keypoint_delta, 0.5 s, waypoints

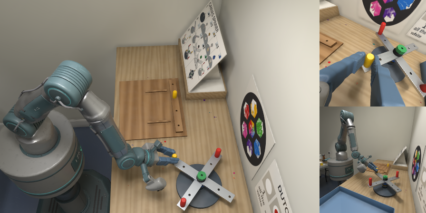R 66 1142 570, 78 58 23, 28 1 -96, 20. Base. Camera 1260, 0 80 60, 100 0 0

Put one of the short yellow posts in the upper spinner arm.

R500500501497501508503500489 B500500500
